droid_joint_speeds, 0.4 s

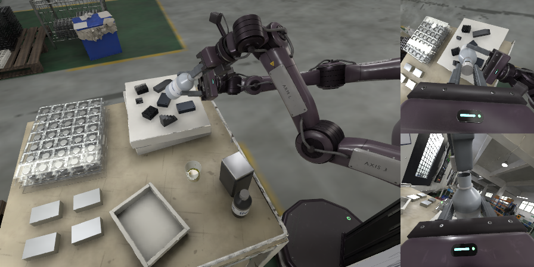R joints 62 7 -62 43 8 26 -156, 799 65 227, 65 71 28, 51 -68 53, 58. L joints 68 -14 -21 63 69 -89 109, 736 69 290, 68 -4 -73, -36 -89 -28, 27. Torso joints 682. Camera 461 596 683, 30 -58 -75, -89 -45 -1

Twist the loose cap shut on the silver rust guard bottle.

[0.00, 0.00, 0.00, -0.01, 0.00, 0.00, 0.00, 0.56, -0.01, 0.00, 0.01, 0.01, -0.03, 0.01, 0.03, 1.00, 0.002]
